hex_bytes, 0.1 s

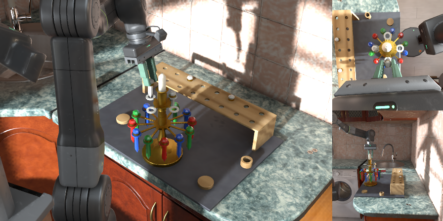R -45 727 1118, 20 97 -16, -61 0 -79, 20. Base. Camera 996, 0 60 80, 100 0 0

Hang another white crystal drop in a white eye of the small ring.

7DD7FA87B800800800FFF800800800
